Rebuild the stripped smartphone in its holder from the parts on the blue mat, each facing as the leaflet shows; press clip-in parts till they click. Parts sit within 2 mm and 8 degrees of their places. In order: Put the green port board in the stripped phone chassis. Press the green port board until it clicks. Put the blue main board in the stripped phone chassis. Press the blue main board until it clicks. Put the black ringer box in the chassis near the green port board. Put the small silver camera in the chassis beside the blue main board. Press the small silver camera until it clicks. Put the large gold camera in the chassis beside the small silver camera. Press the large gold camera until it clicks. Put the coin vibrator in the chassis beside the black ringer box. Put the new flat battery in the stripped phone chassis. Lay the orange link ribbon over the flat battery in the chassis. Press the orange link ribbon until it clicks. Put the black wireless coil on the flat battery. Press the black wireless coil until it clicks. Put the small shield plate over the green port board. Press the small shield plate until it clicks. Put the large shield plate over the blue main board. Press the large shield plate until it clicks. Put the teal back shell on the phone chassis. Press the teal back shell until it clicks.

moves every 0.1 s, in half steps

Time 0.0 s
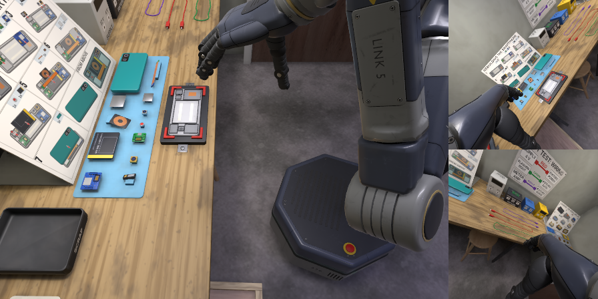C554 R545581506500600500407500538096t515488623i521606624m504606625r487607622l472604602e628575523 L508576343501600500593500463096t515512623i521394624m504394625r487393622l472396602e553587292

R502498499 L502500499
B501500503
B504500511
R502500499 B508499521
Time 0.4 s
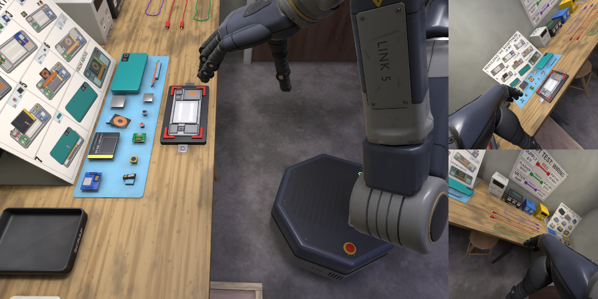C554 R543581505500600500407500536096t515488623i521606624m504606625r487607622l472604602e626575523 L508576342501600500593500464096t515512623i521394624m504394625r487393622l472396602e554587292

B512499532
B515499542
B518499551
B521499558
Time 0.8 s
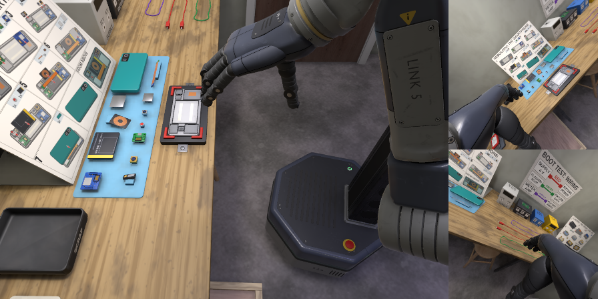C554 R521581496500600500402500522096t515488623i521606624m504606625r487607622l472604602e604575526 L510577329501600500598499478096t515512623i521394624m504394625r487393622l472396602e561587287

L503498498 B524499565
B526498570
B527498574
B528499576
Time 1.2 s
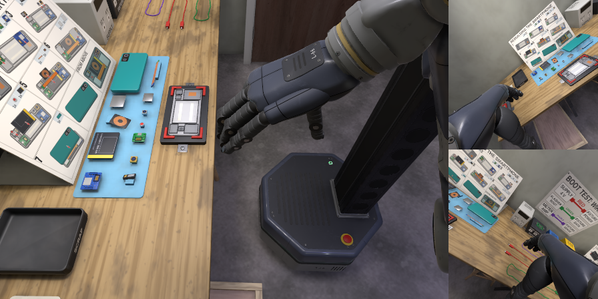C554 R490581476500600500400500500096t515488623i521606624m504606625r487607622l472604602e566575524 L516576312501600501600499500096t515512623i521394624m504394625r487393622l472396602e575587282

B528500577
B528499576
B527499574
B526499570
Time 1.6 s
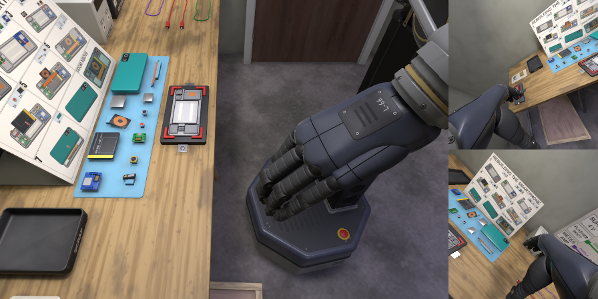C554 R466581452500600500402501479096t515488623i521606624m504606625r487607622l472604602e525575512 L526576296500600501598499521096t515512623i521394624m504394625r487393622l472396602e591587279

B524499565
B521499559
B518499551
B515499542
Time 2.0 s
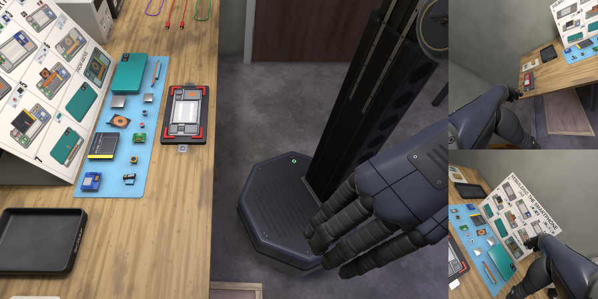C554 R448581424500600500408501460096t515488623i521606624m504606625r487607622l472604602e496575497 L537576283500600501592499540096t515512623i521394624m504394625r487393622l472396602e604587280

B512499533
B508499523
B504499512
hold
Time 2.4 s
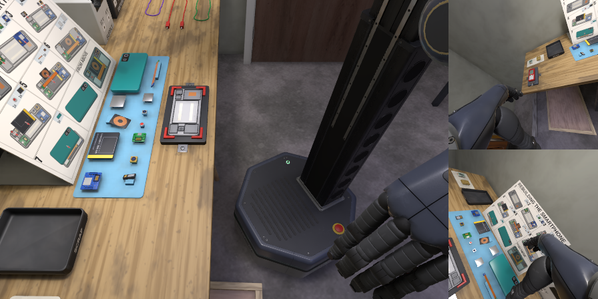C554 R444581415500600500411501455096t515488623i521606624m504606625r487607622l472604602e486575489 L542577280500600501589499545096t515512623i521394624m504394625r487393622l472396602e610587281

hold
hold
L500500500
hold
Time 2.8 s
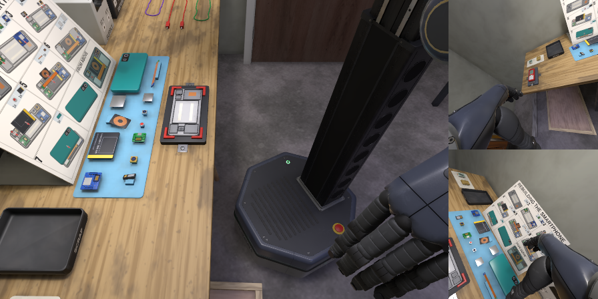C554 R444581416500600500411500455096t515488623i521606624m504606625r487607622l472604602e486575489 L542576280500600501589500545096t515512623i521394624m504394625r487393622l472396602e610587281

hold
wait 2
Rm500499500
Ri498500500m500485500r500492501l500499501
Ri496500500m500453485r500462496l502480507
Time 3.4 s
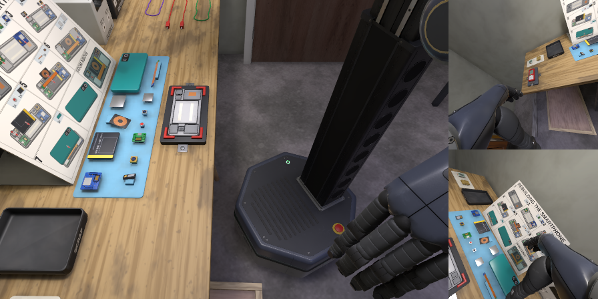C554 R444581415500600500411500455096t515488623i521606624m504602625r487605622l472604602e486575489 L542576280500600501589500545096t515512623i521394624m504394625r487393622l472396602e609587281

Ri495500500m501445465r502437471l505448498
Rm502459453r502447450l507438471
Ri498500500m502483465r502474452l505459452
Rm501495483r501496473l502487464
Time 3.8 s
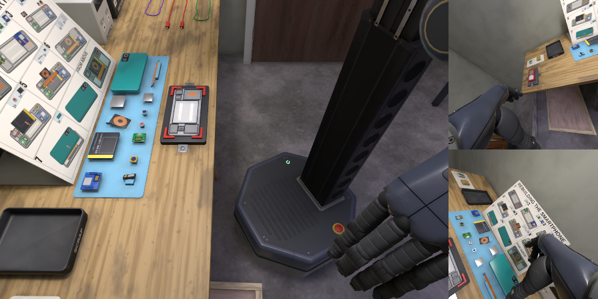C554 R444581415500600500411500455072t515488623i516604624m506545580r489540576l479538578e486575489 L542576280500600501589500545096t515512623i521394624m504394625r487393622l472396602e609587281

Rl500500483
hold
R502500496t500508501i500492501r500500499l501501497
R503500489500504500500t500512501i500489501
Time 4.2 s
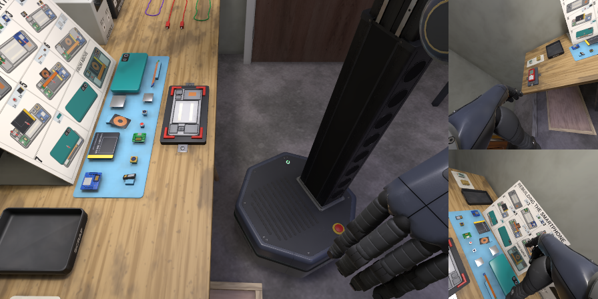C554 R444581415500600500411500455069t515490624i515603625m506543575r490540567l479538561e485575489 L542576280500600501589500545096t515512623i521394624m504394625r487393622l472396602e609587281

R504508475500508500500t500513501i500487501
R504524459500512500500t500511497i500487491
R507542448500514500500t500511491i500486486
R507552443500516500500t501513483i501489484
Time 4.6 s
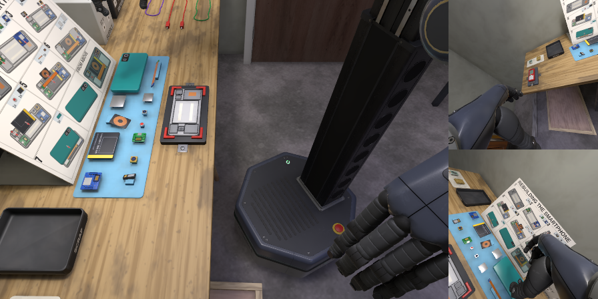C554 R445587407501600500407501463041t515507621i516583617m506543575r490540566l479539560e480575483 L542576280500600501589500545096t515512623i521394624m504394625r487393622l472396602e609587281

R507556440498516501500i501491490
R507556440499516503500t500509491i500497496e471514454
R507558443501516502500t500503497i500497499e471512450
R507558443500516500500t500504499i500498500e474518443
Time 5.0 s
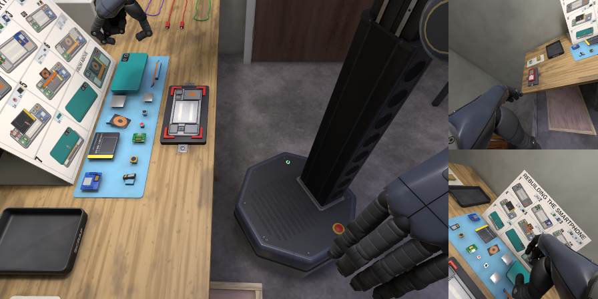C554 R446600393500600500403500475026t516518607i516575608m506543575r490540566l479539560e474579473 L542576280500600501589500545096t515512623i521394624m504394625r487393622l472396602e609587281

R507560443500516500500t500501499m500500499l500500499e479522443
R505560444500516500500t500504499i501495499m500500498r500500498l500500498e482524441
R506560446498516501500t500500499i500499500m500500499r500500499l500500499e487526441
R506560446499516503500t500501500i500501500m500500501e489526441
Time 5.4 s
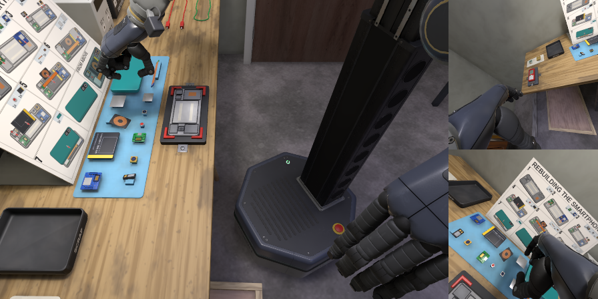C554 R447614380500600500401500487022t516521606i517571607m506543573r490540565l479539559e470584460 L542577280500600501589500545096t515512623i521394624m504394625r487393622l472396602e610587281

R506562446501514502500t500499500m500500501r500500501l500500501e493524439
R507562448500514500500e497524439
R506560450498514501500e500524444
R505554456498512501500
